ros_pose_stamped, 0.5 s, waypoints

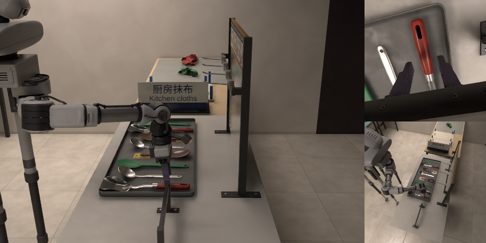R 735 -168 56, 10 -1 -99, 0 -100 1, 44. Base. Camera 841 -1394 686, -4 94 -34, 100 4 -1
pose: {position: {x: 0.7355, y: -0.1680, z: 0.0558}, orientation: {x: 0.999, y: 0.003, z: 0.051, w: 0.005}}
gripper: {position: 0.0443}
base: {forward: 0.0000, left: 0.0000, turn_left: 0.000}

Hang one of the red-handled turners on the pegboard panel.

pose: {position: {x: 0.7058, y: -0.1673, z: 0.0256}, orientation: {x: 1.000, y: 0.003, z: -0.002, w: 0.004}}
base: {forward: 0.0000, left: 0.0001, turn_left: 0.000}
